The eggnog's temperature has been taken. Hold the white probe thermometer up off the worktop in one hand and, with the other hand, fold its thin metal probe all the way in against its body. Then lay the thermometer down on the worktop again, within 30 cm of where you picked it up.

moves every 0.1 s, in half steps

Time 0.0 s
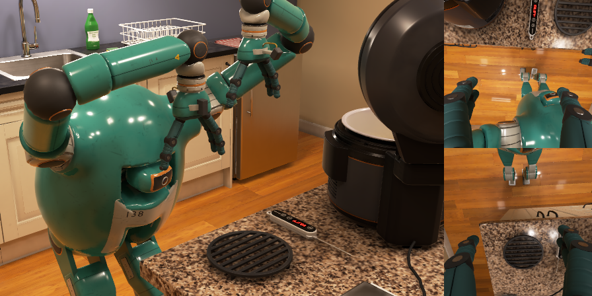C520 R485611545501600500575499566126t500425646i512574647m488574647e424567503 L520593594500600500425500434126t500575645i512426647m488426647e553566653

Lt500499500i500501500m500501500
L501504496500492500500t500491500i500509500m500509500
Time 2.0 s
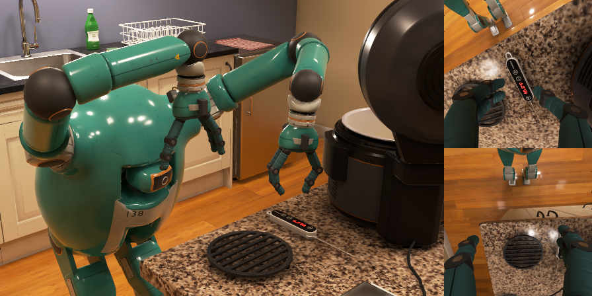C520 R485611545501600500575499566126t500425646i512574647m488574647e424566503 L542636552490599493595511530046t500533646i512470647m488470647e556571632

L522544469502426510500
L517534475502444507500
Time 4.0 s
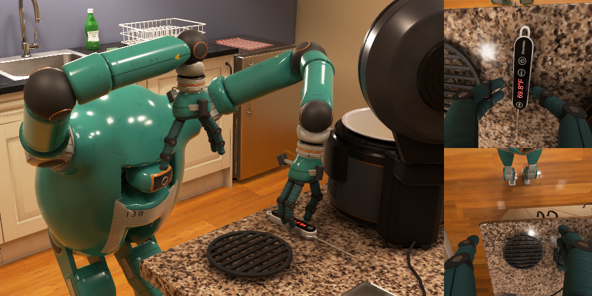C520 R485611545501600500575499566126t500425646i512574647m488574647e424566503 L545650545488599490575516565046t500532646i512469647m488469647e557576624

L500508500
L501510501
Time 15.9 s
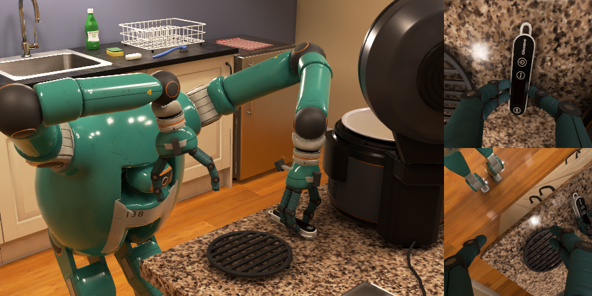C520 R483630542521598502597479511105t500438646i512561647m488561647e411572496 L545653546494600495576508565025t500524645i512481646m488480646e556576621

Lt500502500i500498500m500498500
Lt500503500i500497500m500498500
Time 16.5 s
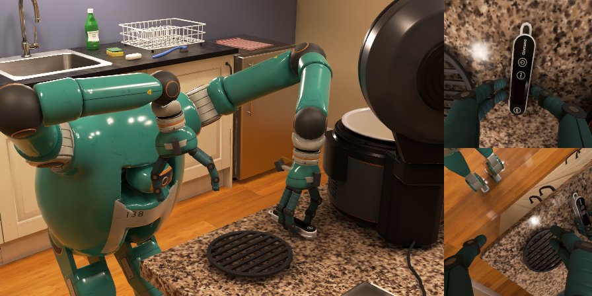C520 R483630542521598502597479511105t500438646i512561647m488561647e411572496 L545653546494600495576508565042t500531645i512472646m488472646e556576621

Li500497500
Lt500501500i500497500m500497500
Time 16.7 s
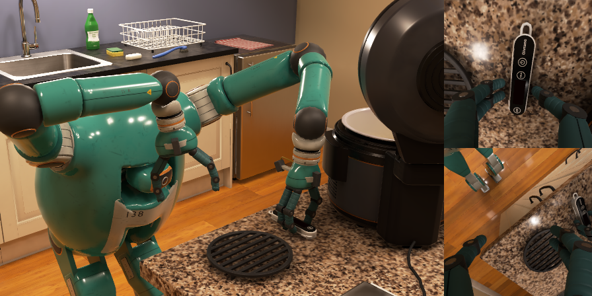C520 R483630542521598502597479511105t500438646i512561647m488561647e411572496 L545653546494600495576508565043t500531645i512471646m488471646e556576620

L500486500t500510500i500489500m500489500
L499464501t500513500i500487500m500487500
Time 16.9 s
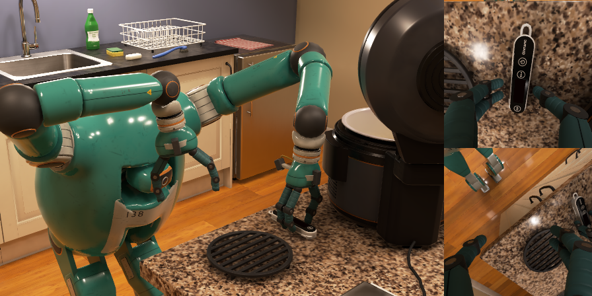C520 R483630542521598502597479511105t500438646i512561647m488561647e411572496 L545651546494600495576508565053t500536645i512466646m488466646e556576621

L495440503t500511500
L488422508
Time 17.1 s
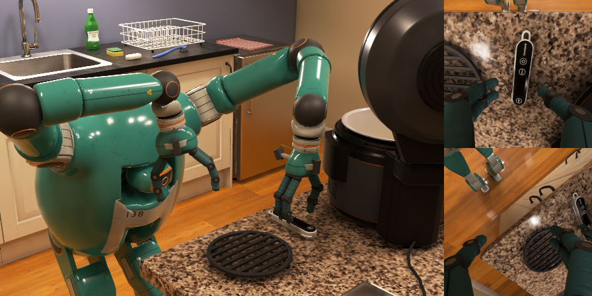C520 R483630542521598502597479511105t500438646i512561647m488561647e411572496 L544644546494600495576508565067t500543645i512459646m488459646e555574622

L476416518i500497500m500497500
L463420526
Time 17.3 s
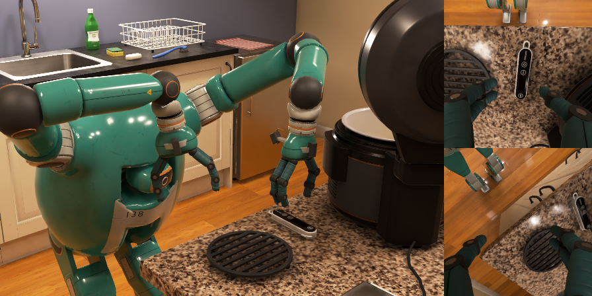C520 R483630542521598502597479511105t500438646i512561647m488561647e411572496 L541635548494600495576508565069t500544645i512458646m488458646e554570625

L462434528
L469450523
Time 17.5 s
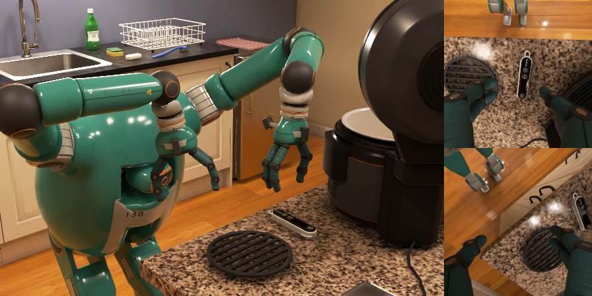C520 R483630542521598502597479511105t500438646i512561647m488561647e411572496 L537628551494600495576508565069t500544645i512457646m488457646e553567628

L481474513
L493490505
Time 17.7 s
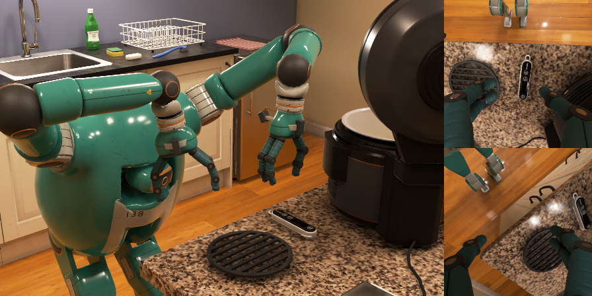C520 R483630542521598502597479511105t500438646i512561647m488561647e411572496 L535626553494600495576508565069t500544645i512457646m488457646e552566629

hold
hold
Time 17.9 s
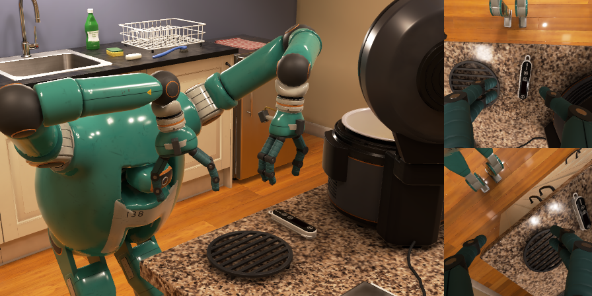C520 R483630542521598502597479511105t500438646i512561647m488561647e411572496 L536626553494600495576508565069t500544645i512457646m488457646e552566629

hold
hold
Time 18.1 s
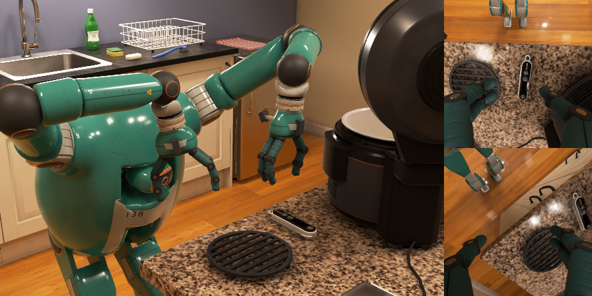C520 R483630542521598502597479511105t500438646i512561647m488561647e411572496 L536626553494600495576508565069t500544645i512457646m488457646e552566629

hold
hold
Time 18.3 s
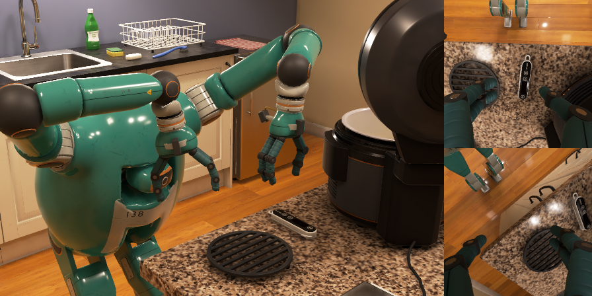C520 R483630542521598502597479511105t500438646i512561647m488561647e411572496 L536626553494600495576508565069t500544645i512457646m488457646e552566629

hold
hold
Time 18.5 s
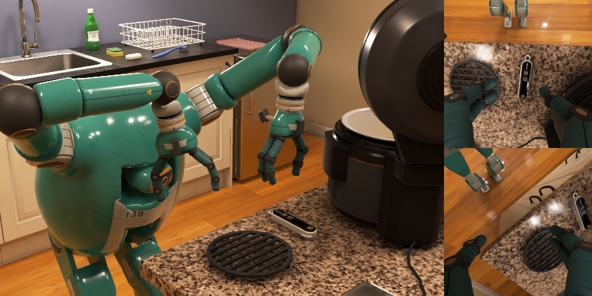C520 R483630542521598502597479511105t500438646i512561647m488561647e411572496 L536626553494600495576508565069t500544645i512457646m488457646e552566629

done
